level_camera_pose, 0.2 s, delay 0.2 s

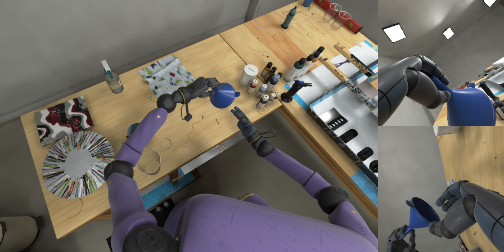R 249 714 383, -73 -59 34, -7 57 82, 34, tips 17 16 105, 26 65 106, 7 65 106. L 132 606 428, 73 58 35, -47 81 -36, 10, tips 17 -25 105, 26 -51 106, 7 -51 106. Camera 906, 5 91 40, 100 -5 0
R562679346427441534493557582034t500500500i500500500m500500500 L533651357573558535453581464010t500500500i500500500m500500500

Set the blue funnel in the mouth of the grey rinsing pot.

R561678346427441534493557582034 L533651357573558535453581464000t500489497i500508497m500503499
